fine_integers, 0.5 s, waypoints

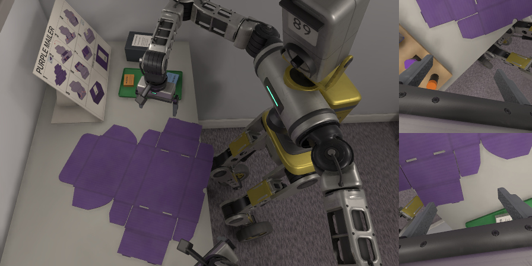R 413 -169 132, 0 0 -100, 87 -49 0, 110. L 394 329 135, 1 -36 -93, -90 -42 15, 110. Base. Camera 495 419 892, -21 -50 -84, -96 27 8
41322,-16935,13163,27123,15819,17,11000,39424,32935,13483,23968,-14883,2821,11000,0,0,0

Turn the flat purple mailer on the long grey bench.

41370,-16883,13157,27148,15799,71,11000,42888,27456,12294,19748,-22064,2029,11000,-50,2,0
